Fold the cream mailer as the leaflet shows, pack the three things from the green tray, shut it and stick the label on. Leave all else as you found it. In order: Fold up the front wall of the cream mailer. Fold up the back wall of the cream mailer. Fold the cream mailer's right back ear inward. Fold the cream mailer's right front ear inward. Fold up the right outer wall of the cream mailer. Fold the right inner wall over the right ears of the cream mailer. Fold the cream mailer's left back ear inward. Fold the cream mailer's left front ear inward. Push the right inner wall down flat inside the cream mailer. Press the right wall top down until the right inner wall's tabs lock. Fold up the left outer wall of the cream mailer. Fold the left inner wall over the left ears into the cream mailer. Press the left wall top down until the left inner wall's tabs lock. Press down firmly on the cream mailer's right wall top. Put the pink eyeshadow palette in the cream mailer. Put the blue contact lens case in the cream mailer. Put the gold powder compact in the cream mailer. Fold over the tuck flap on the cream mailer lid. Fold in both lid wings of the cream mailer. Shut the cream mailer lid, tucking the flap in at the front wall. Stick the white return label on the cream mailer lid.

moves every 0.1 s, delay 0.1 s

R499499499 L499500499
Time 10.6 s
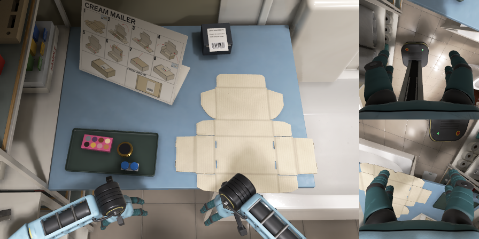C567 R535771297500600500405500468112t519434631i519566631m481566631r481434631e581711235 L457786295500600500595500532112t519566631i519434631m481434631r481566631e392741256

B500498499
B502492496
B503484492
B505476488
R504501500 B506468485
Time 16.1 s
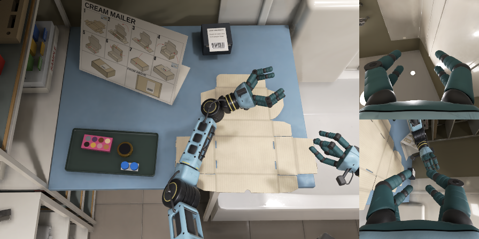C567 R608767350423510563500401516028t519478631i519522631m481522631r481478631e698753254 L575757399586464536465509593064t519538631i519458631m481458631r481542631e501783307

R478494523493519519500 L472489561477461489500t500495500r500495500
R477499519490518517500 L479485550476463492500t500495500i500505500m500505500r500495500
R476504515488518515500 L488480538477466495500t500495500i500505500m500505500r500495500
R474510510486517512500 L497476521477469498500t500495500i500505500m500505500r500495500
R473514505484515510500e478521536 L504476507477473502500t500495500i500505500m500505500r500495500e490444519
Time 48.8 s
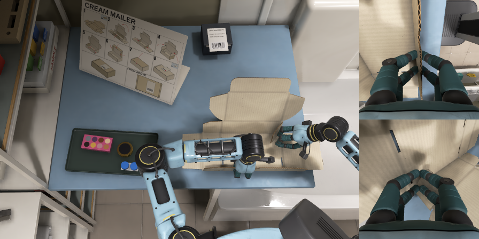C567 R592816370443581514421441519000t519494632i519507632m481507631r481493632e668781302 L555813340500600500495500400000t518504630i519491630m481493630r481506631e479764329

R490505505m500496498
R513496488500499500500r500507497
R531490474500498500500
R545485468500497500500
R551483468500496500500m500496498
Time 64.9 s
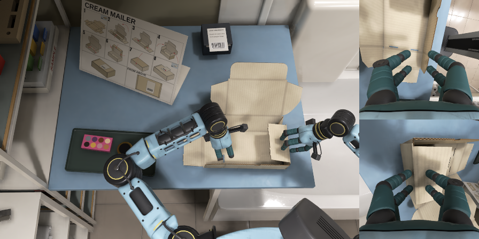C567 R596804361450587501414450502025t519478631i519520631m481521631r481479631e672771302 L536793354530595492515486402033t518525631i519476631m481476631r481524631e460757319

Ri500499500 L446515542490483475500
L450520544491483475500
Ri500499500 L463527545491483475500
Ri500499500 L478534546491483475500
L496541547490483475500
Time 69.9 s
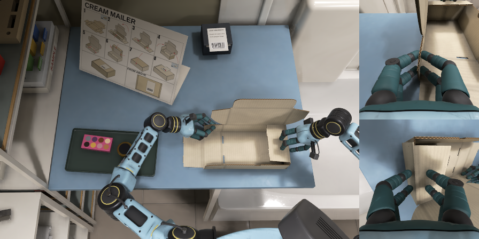C567 R596805362457590501410457500026t519478631i519521631m481521631r481479631e670772305 L528814381589543514513505401000t518509629i519496630m481494629r481507630e453779302

R499512501499500485500
R497515500499500483500m500499499
R496518500499500480500
R496519499500500480500
R498514499500500486500m500499500
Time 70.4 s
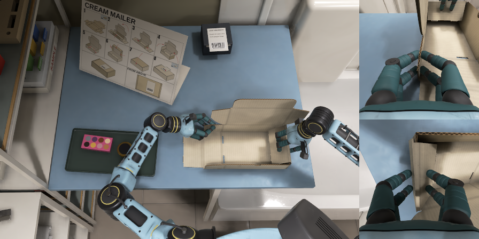C567 R595811362481598500402481500027t519478631i519522631m481521630r481479631e664771312 L528814381589543514513505401000t518509629i519496630m481494629r481507630e453779302

hold
Rm500499501
hold
hold
hold
R501501499500500497500t500505500m500499500r500505500
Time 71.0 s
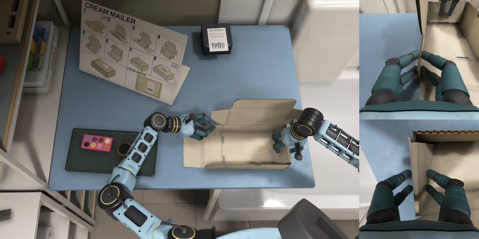C567 R595813362490599500401490500027t519478631i519522631m481522631r481479631e660771315 L528814381589543514513505401000t518509629i519496630m481494629r481507630e453779302

R501500499500500494500
R501501499500500493500t500505500r500505500
R502501499499500494500t500504498i500493498m500492498r500506498
R502501499499500495500t500512495i500479492m500479492r500518492
Rt500519490i500468484m500468484r500529484
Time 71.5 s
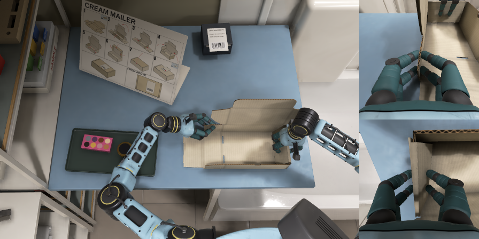C567 R596814362498600500400498500020t519483631i519520631m481520631r481484631e658770317 L528814381589543514513505401000t518509629i519496630m481494629r481507630e453779302

R501500499500500498500t500520490i500470484m500469483r500530483
Ri500473486m500472485
Ri500479489m500478488r500526485 Lt500483491i500530477
Rt500514494
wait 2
R500499499t500507497i500490496m500490496r500513494
R500499500t500500499i500499500m500499500r500499500
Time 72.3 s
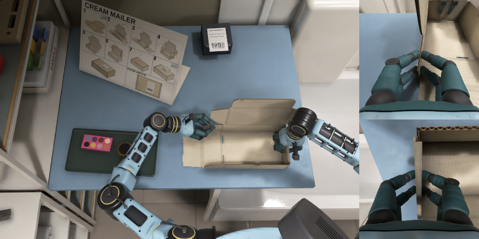C567 R596814362501600500400501500003t519490628i519509627m481509627r481490628e657770317 L528814381589543514513505401000t518509629i519496630m481494629r481507630e453779302

Ri500500499m500500499r500500499
R500498499t500501499i500499499m500499499r500501499
R500494499r500502499
R500489499t500495503i500506503m500506503r500496502
R500481499t500498502i500501502m500501502r500501501
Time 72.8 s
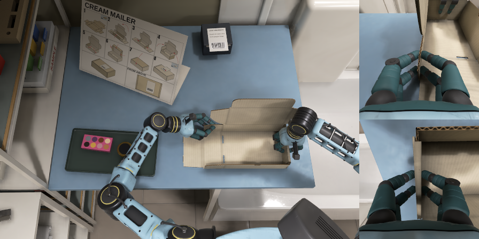C567 R596813363500600500400500500007t519487628i519511628m481511628r481487629e657769317 L528814381589543514513505401000t518509629i519496630m481494629r481507630e453779302

R500475499t500503500i500494499m500494499r500507498
R500472499t500506498i500490497m500489497r500510497e499486505
R500473499t500503499i500494498m500493498r500506498e501483504
R500481499t500500499i500498499m500498499r500502499e501486503
R501490499t500498500i500501500m500500499r500499500 Lt500484492i500530478r500469478
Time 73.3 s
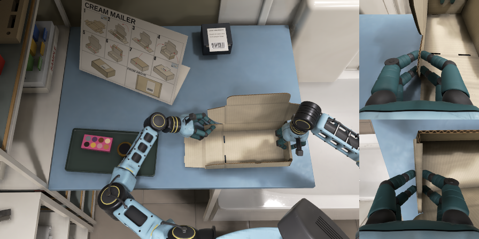C567 R596803363500600500400500500009t519487630i519512629m481512630r481487630e657765319 L528814381590542513513505401000t518508628i519496630m481495630r481508630e453780302

Rt500498501i500502501m500501500r500498501
Rt500497502i500506502m500506502r500495502 Lr500470479
hold
Ri500505502
Ri500503501m500503501
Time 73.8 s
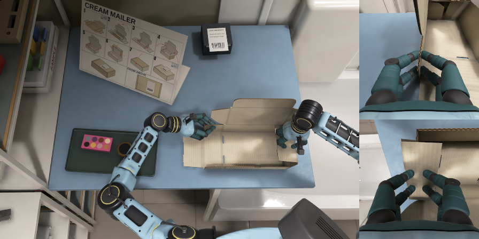C567 R596801363500600500400500500016t519483631i519515631m481515631r481483631e657763319 L528814381589543514513505401000t518509629i519496630m481495629r481508630e453779302

R501501499
hold
Rm500501500
R501500499m500501500
Ri500502500
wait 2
R501498499t500505500i500495500m500495500r500506500
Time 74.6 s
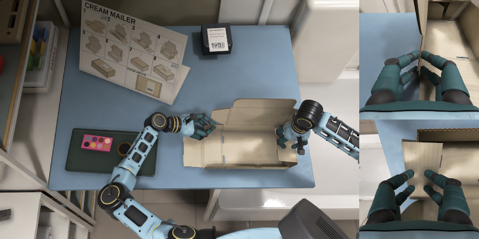C567 R596801363500600500400500500018t519483631i519518631m481517631r481483631e657763319 L528814381589544514513505401000t518509629i519496630m481495629r481508630e453779302

R503497499i500495500
R504499499t500505500i500495500m500495500r500506500
R504502499t500505500i500495500m500495500r500506500
R503505499t500505500i500495500m500495500r500506500
R502507499t500505500i500495500m500495500r500506500
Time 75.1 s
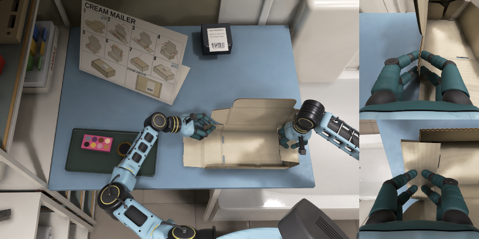C567 R597801363500600500400500500005t519490631i519512631m481511631r481490631e658763319 L528814381589544514513505401000t518509629i519496630m481495629r481508630e453779302

R501509499t500505500i500495500m500495500r500505500
R501512499i500496501m500496501
R502515499t500501499i500499500m500499500r500502499
R503519499t500505498i500496499m500496499r500508497
R504521499
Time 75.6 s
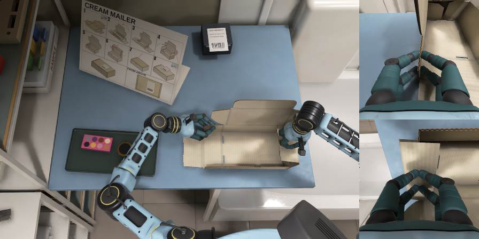C567 R597802363499600501400499500000t519493632i519506630m481506630r481493632e658763318 L528814381589543514513505401000t518509629i519496630m481495629r481508630e453779303

R504522499
R504523499t500512494i500485494m500485493r500519490
R502501502500500500500t500520488i500474485m500474484r500530480 L502501502500500500500
Rt500523486i500470480m500470479r500534475
Rm500470480r500533476
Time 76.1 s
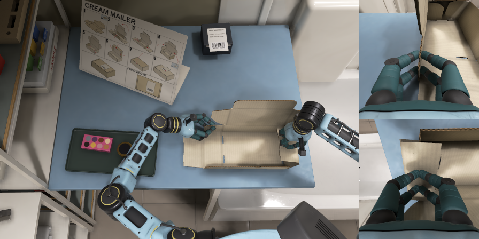C567 R598802363499600501400499500000t519495630i519505629m481505629r481495631e658764318 L528814381589544514513505401000t518509629i519496630m481495629r481508630e453779303

Rm500471480r500533476
hold
hold
Rt500518489i500476485m500476484r500528481
R501500498500500502500t500514492i500481489m500481488r500524485 Li500530479m500527481
R505497498500500509500t500505495i500490493m500490493r500513491
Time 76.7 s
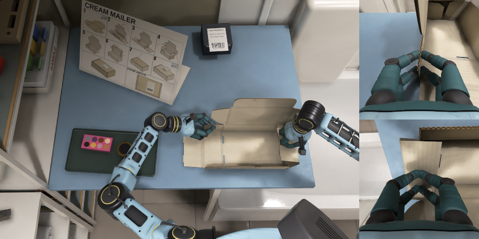C567 R598802363499600501400499500000t519495630i519505629m481504629r481495631e658764318 L528814381589544514513505401000t518509629i519496630m481495629r481508630e453779303

R510494498500500517500t500491500i500507500m500508500r500494498
R515493498500500521500t500482501i500519502m500518501r500482500
R516494497500500523500t500483502i500519503m500519502r500481501
R516497498500500523500m500513502r500486502
R517500498500500524500t500497500i500505501r500494501
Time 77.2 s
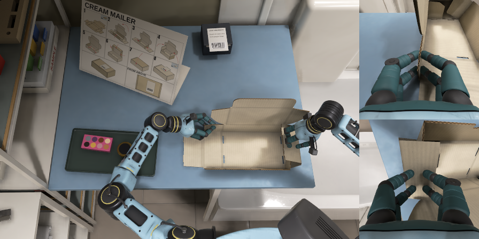C567 R601800363476597501403476500022t519480631i519518630m481518630r481482631e667766311 L528815381589544514513505401000t518509629i519496630m481495629r481508630e453779303

R517503498500500524500m500501501r500499500
R516504498500500523500
R513507498501500523500t500501500i500499500m500499500
R509511499501500523500r500501500
R506514499500500524500 L500500499
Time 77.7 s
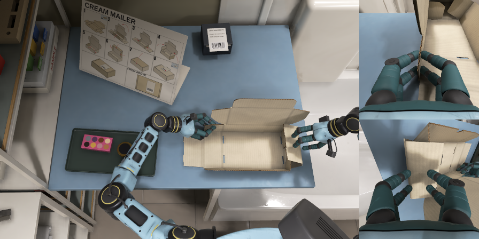C567 R607801362444583500417444500030t519477631i519523631m481523631r481477631e677770297 L528815381589543514513505401000t518509629i519496630m481495629r481508630e453779303

R502515499500500522500m500499500e503511486
R497513499500500516500t500501500i500499500r500501500
R491510499m500499500
R487506499500500503500
R486501499
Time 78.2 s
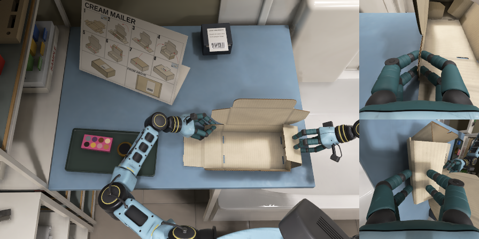C567 R607807362423563500437423500028t519478631i519522631m481522631r481478631e679774291 L528815381589544514513505401000t518509629i519496630m481495629r481508630e453779303

R486498499m500499500
R487497499i500499500
R487497499500500499500r500501500
R487497499500500498500
R488497500500500495500
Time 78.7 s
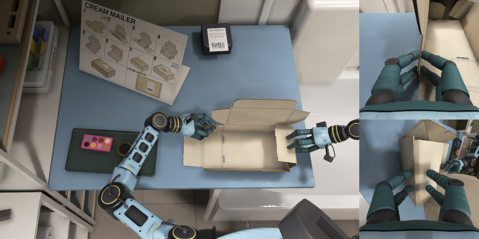C567 R601806362422563500437422500027t519478631i519522631m481522631r481478631e677775293 L528814381589544514513505401000t518509629i519496630m481495629r481508630e453779303

R490498500500500493500
R493498500500500489500t499501500
R495498499500500486500r500501500
R496498499500500484500
R497498499500500483500
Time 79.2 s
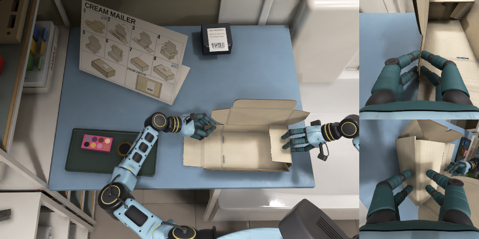C567 R598806362431572500428431500026t518479631i519521631m481522631r481478631e675774297 L528814381589544514513505401000t518509629i519496630m481495629r481508630e453779303

R497498500500500484500
R498498500500500484500t501500500
R498501500500500484500
R499505499500500484500
R499509499500500485500
